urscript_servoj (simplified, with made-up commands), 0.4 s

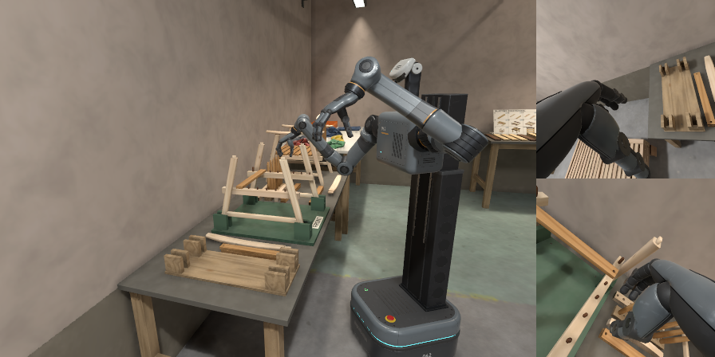R joints 15 27 29 116 14 -104 12, 484 -520 324, 0 -1 -100, 87 -50 0, 45, tips 17 15 124, 26 77 124, 6 78 125, -15 77 120. L joints 52 82 -11 119 81 -97 45, 530 294 549, 0 0 -100, -100 0 0, 96, tips 17 13 122, 29 -106 123, 6 -107 125, -18 -107 121. Torso joints 594. Base. Camera 940 1264 703, -18 -94 -27, -98 20 -4
right: servoj([0.2647, 0.4785, 0.5035, 2.0233, 0.2453, -1.8181, 0.2084])
right: rq_move(134)
right: set_thumb([0.017, 0.015, 0.124])
right: set_index([0.026, 0.077, 0.124])
right: set_middle([0.006, 0.078, 0.125])
right: set_ring([-0.015, 0.077, 0.120])
left: servoj([0.9089, 1.4280, -0.1993, 2.0772, 1.4219, -1.6983, 0.7826])
left: rq_move(0)
left: set_thumb([0.017, 0.013, 0.122])
left: set_index([0.029, -0.106, 0.123])
left: set_middle([0.006, -0.107, 0.125])
left: set_ring([-0.018, -0.107, 0.121])
set_torso([0.594])
set_base([0.000, 0.000, 0.0000])

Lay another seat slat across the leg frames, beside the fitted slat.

right: servoj([0.0731, 0.4205, 0.7092, 2.0983, 0.3467, -1.7531, 0.0492])
right: rq_move(133)
right: set_thumb([0.017, 0.016, 0.124])
right: set_middle([0.006, 0.077, 0.125])
right: set_ring([-0.016, 0.077, 0.120])
left: servoj([0.9087, 1.4282, -0.1996, 2.0774, 1.4210, -1.6978, 0.7825])
set_base([0.000, 0.000, -0.0002])
